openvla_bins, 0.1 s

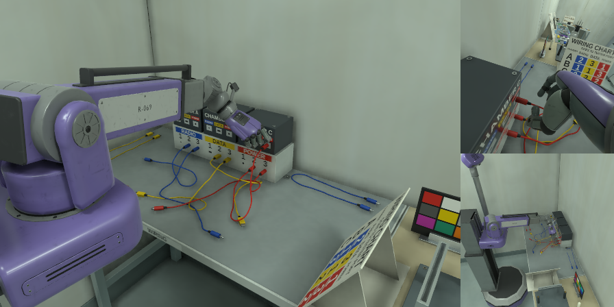R 86 -30 1159, 30 66 69, 74 29 -60, 6, tips 17 29 105, 18 66 105, 7 33 79, -8 29 68, -18 31 60. Base. Camera 1423, -2 -89 -46

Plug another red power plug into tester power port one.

116 135 126 126 141 136 29 128 128 128 128 128 128 128 128 129 128 128 128 128 128 128 128 128 128
